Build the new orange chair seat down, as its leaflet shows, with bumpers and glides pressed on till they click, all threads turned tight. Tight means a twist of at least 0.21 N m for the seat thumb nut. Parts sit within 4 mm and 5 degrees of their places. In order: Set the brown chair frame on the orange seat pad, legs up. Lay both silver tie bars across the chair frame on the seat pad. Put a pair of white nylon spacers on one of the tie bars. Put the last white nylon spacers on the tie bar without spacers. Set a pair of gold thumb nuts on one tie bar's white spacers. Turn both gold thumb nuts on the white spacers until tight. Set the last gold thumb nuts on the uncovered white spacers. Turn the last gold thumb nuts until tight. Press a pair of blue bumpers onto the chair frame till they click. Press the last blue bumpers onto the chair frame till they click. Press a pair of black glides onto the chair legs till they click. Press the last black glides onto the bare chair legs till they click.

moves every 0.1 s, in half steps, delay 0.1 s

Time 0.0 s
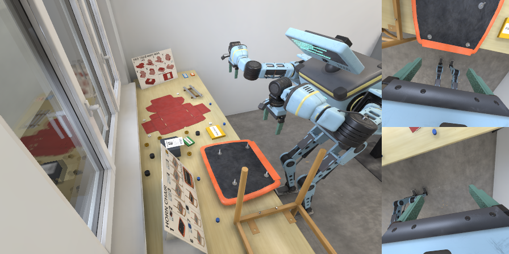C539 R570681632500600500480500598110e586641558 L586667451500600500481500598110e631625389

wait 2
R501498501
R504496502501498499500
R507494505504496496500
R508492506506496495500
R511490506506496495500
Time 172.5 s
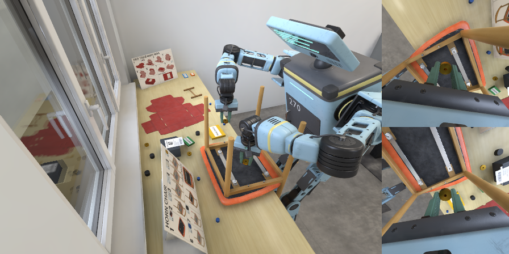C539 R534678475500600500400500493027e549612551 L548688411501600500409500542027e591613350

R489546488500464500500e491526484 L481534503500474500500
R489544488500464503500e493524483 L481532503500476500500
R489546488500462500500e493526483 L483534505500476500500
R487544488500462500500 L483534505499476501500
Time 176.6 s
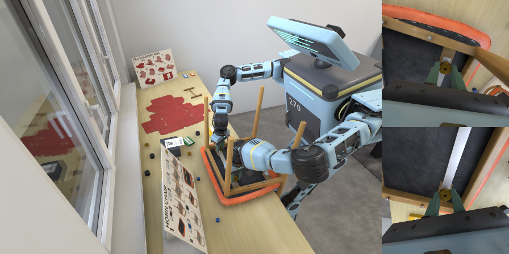C539 R527723468499600500427500432027e545638537 L539722414500600500405500469027e582634360

R500508500500502500500 L500508500
R500504500500514500500 L500504500500512500500e497496503
R500504500500530500500 L501504499500530500500
R500504500500554500500e500500500 L500504500500556500500
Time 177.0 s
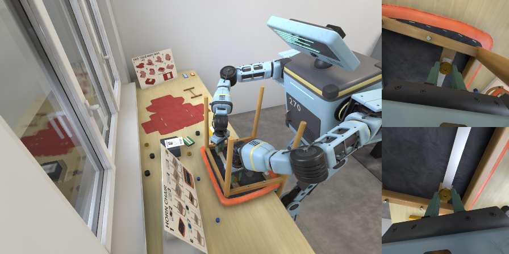C539 R527725468500600500424500435027e545639537 L539724415500600500404500472027e582634361

R500504500500576500500 L500504500500576500500
R500504500499590501500 L501504499500590500500
R500504500499598501500e500508503 L501504499501600499500e499498501
R500504500500602500500 L501504499501602499500
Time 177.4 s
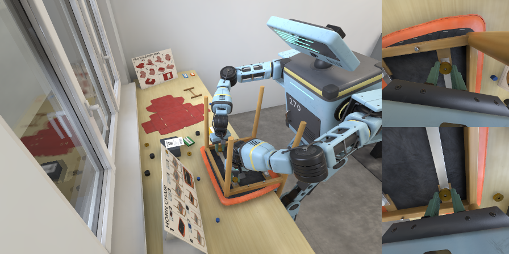C539 R527725468500600500402500481027e545640538 L539724415500600500403500524027e582634361

R500504500500602500500 L501504499500602500500
R500504500500602503500e501506501 L501504499500604500500e499498501
R499504501500604503500 L501504499501604499500
R499504501500604500500 L501504499501602499500
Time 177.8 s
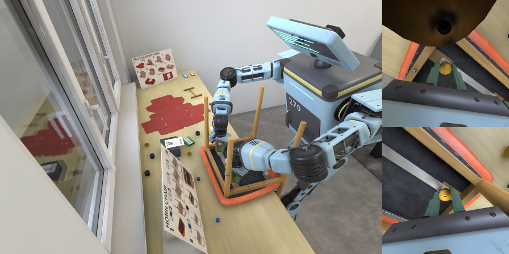C539 R527725468500600500416500554027e545641538 L539724415500600500446500584027e582633361

R499504501500602500500e501508501 L501504499501602499500e499498501
R499504501500602503500 L501504499501602499500
R499504501501602501500 L501504499501602499500
R499504501500602500500e503508503 L501504499501604499500e500498500
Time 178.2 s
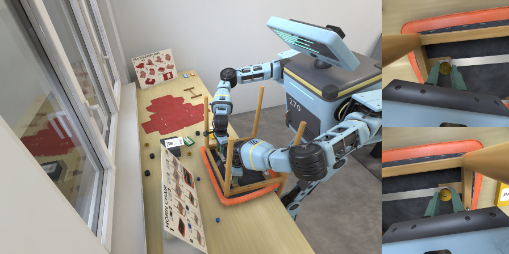C539 R527725468500600500476500597027e546643539 L539724415500600500519500598027e581633362

R499504501499602501500 L501504499501604499500
R497504503501604501500 L501504499501602499500
R497504503500604500500e503510503 L501504499501602499500e501498499
R497504503499602501500 L500504497501600499500
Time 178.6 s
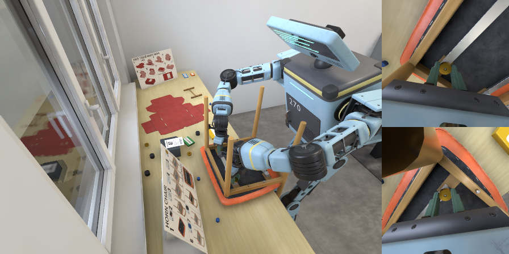C539 R527725468500600500550500587027e546645539 L539724415500600500582500557027e581633362

R497504503501596501500 L500504497501596499500
R498504504501578501500 L500502497501578499500e501500499
R498504504500556503500 L500502497501556499500
R498504504501530501500 L500502497501530499500
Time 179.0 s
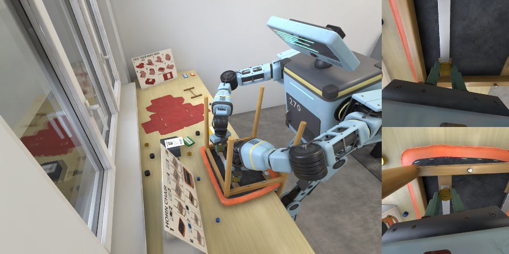C539 R527725468500600500593500536027e547647540 L539724415500600500600500493027e581632362

hold
hold
R500504503500486500511 L500504497499484499511
R500504503500466500500e497492500 L500504497499466499500
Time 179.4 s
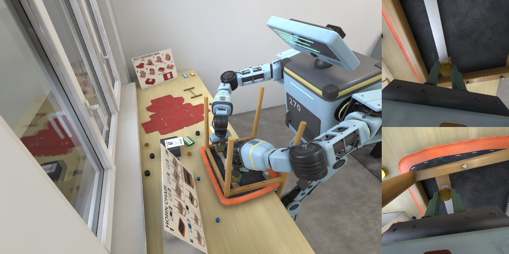C539 R527725468500600500597500524027e547648540 L539724415500600500598500480027e581632362

R500504503501442501500 L501502499500440500500e500498500
R500498500501418501500 L500500500500418500500
R500498500500402500500 L500500500500404500500
R500502500501394499500e497490497 L503502500499394499500e499502501
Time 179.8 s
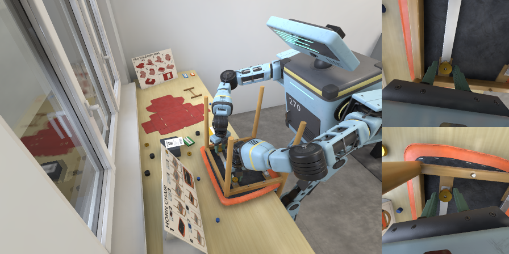C539 R527725468499600500579501561038e547646539 L539724414500600500598500522038e581632362

R499500501501392499500 L500498500499392499500
R500500500500392500500 L499498501500392500500e499498501
R500500500500392500500 L500502500500390500500
R500500500501390499500e496488496 L500500500499390501500
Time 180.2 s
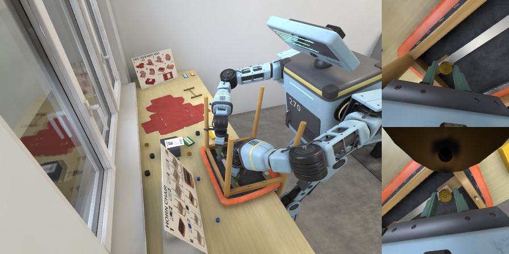C539 R527725468499600500510500599038e546644539 L539724414501600500552500586038e581633362

R500500500501390499500 L500500500499390499500e500500500
R500500500501390499500 L500500500500390500500
R500500500501390499500 L500500500499390501500
R500502500500392500500e497490497 L503502500499392499500e500502500
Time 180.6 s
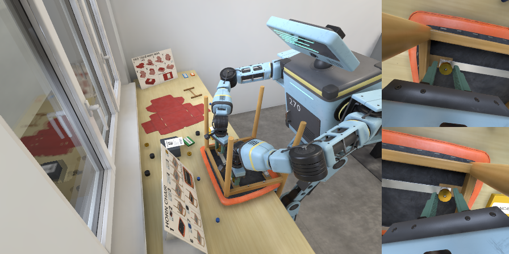C539 R527725468499600500434499575038e546642538 L539724414500600500471500596038e582633361

R500500500500392500500 L500500500500394500500
R500500500500396500500 L499500501499398501500
R501500499501418499500 L500502500500416500500e499500501
R500500500501442499500 L500500500500442500500
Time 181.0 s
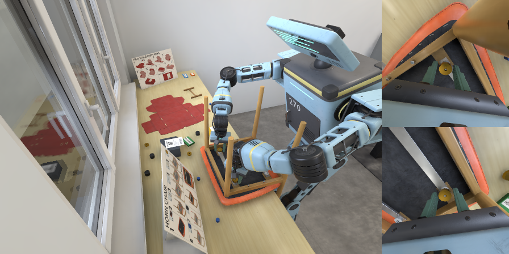C539 R527725468499600500400499504038e545640538 L539725415500600500411500546038e582634361

R500500500500470500500 L500498500500470500500
R500500500500490500500 L500500500500490500500
R500500500
hold
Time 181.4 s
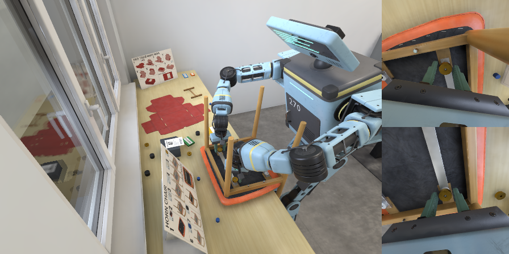C539 R527725468499600500403499476038e545640538 L539724415500600500402500520038e582634361

R500500500500504500483 L500500500500502500483
R500500500500516500500e499494499 L500500500500516500500
R500500500500534500500 L500500500500534500500
R500500500500558500500 L500500500500558500500
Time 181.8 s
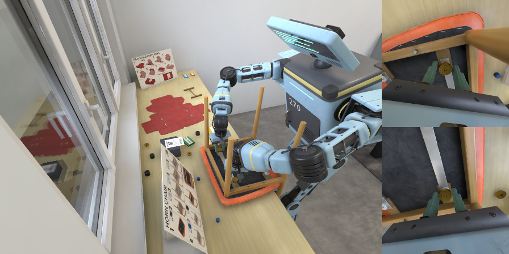C539 R527725468500600500402500481028e545640537 L539724414500600500403500525038e582634361

R500500500499582501500 L500500500500580500500e500496503
R500500500499598501493 L501500499500598500500
R500500500500606500500e501506501 L501500499501606499500
R499500501500608500504 L501500499501608499500
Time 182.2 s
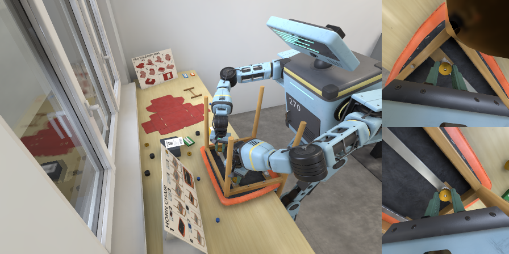C539 R527725468500600500407500538027e546641538 L539724415500600500432500573029e582633361

R499500501499608501500 L501500499500610500490e499494501
R499500501500610503500 L501500499500610500500
R499500501500610503500e501506501 L501500499501610499500
R499500501499610501500 L501500499501610499500
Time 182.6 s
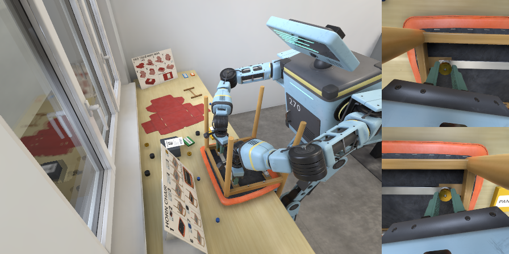C539 R527725468500600500464500593027e546643539 L539724415500600500507500600028e581633362

R499500501500610500500e503506503 L503500497501610499500e500494500
R499500501501610501500 L503500497501608499500
R499500501500610503500 L503500497501608499500
R497500503500608503500e502508506 L502500496501608499500e499498499
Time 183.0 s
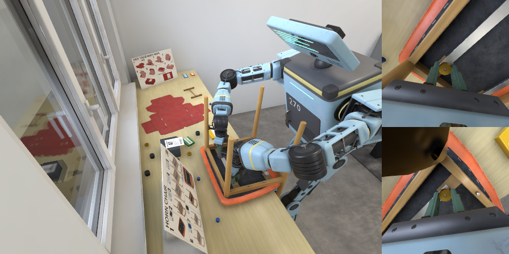C539 R527725468500600500544500590027e546645539 L539725415500600500578500562028e581633362

R497500503501602501500 L502500496501604499500
R498500504500584503500 L502500496500582500500
R498500504500560503500 L500500497499558499500
R500500503501532501500 L500500497499532499500
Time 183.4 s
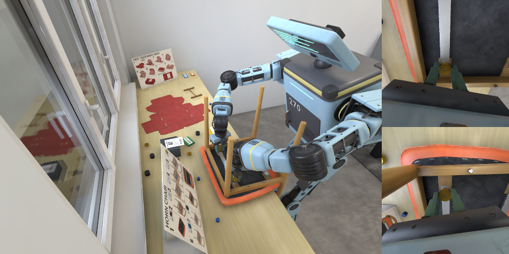C539 R527725468500600500593500536027e547647540 L539725415500600501600500494028e581633362

hold
hold
R500500503501484501511e497490500 L500500497499484499510e499494501
R500500503501464501500 L500500497499464499500
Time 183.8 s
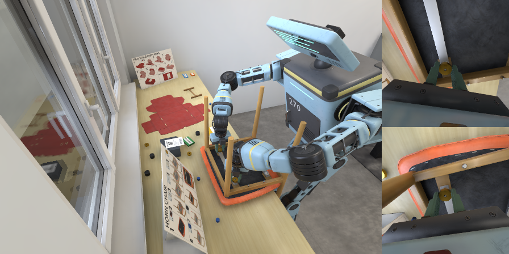C539 R527725468500600500597500523027e547648540 L539725415500600500598500479028e581633362

R500500500500438500500 L500500500500440500500
R500500500500418500500 L500500500500418500500e500498500
R500500500500402500500 L500500500499402499500
R500498500501394499500e496484496 L500498500497394500500
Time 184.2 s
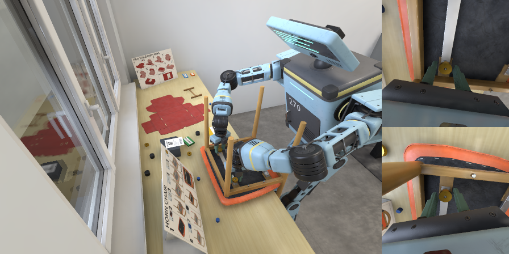C539 R527725468499600500579501561038e547646540 L539725414501600501598499522038e581633362

R500500500501392499500 L500500500499392501500
R499498499500390500500 L500500500500390500500e501500499
R501502501501390499500 L501502499500390500500
R500500500501390499500e498488494 L500500500500390500500
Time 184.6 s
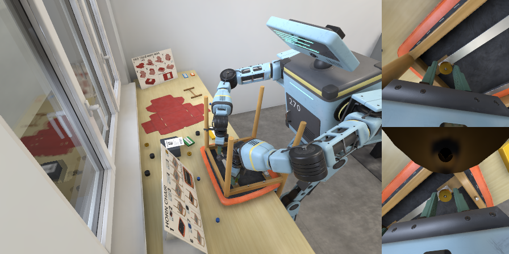C539 R527725468499600500510500599038e546644539 L539725414501600500551500586038e581633361

R500500500500392500500 L501500501499392499500e500500500
R499498499500392500500 L499498501497392500500
R500500500501390499500 L499500501499390501500e500500500
R500500500501390499500 L500500500500390500500
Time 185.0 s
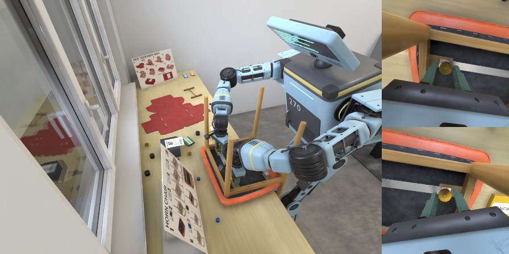C539 R527725468499600500434499575038e546642538 L539724415501600500472500596038e581633362

R500500500500392500500e497488497 L500498497500392500500e501500499
R500500500500398500500 L501500499500398500500
R500500500500418500500 L500500500499418501500
R500500500501442499500 L500502500500442500500
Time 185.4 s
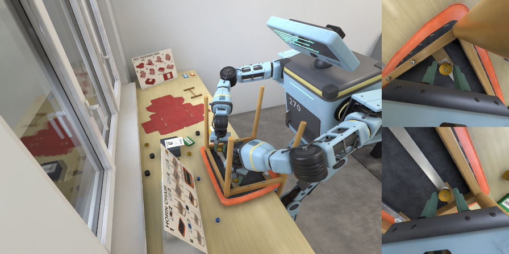C539 R527725468499600500400499504038e545640538 L539724414500600500411500546038e582634361

R500500500500470500500 L500500500500470500500
R500500500500490500500 L500500500500490500500
hold
hold
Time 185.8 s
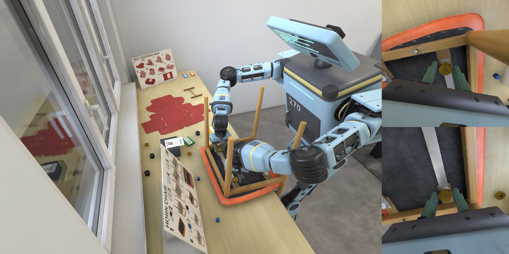C539 R527725468499600500403499476038e545640538 L539725414500600500402500520038e582635361

R500500500500516500483 L500500500500516500482e497492503
R501500499500536500500e499496499 L500500500500534500500
R500500500500560500500 L500500500500560500500
R500498500499582501500 L500500500500582500500
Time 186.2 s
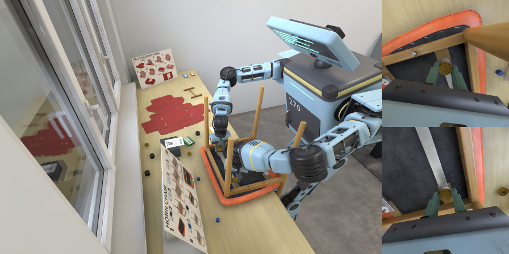C539 R527725468500600500401500489028e545640537 L539725414500600500405500532029e582634361

R499498499499598501500 L501498499500598500500e499496501
R499498499500604500492e500504500 L501498499500606500500
R499498499501608501500 L501498499501608499500
R497498500500610503500 L501498499501610499500e500498500
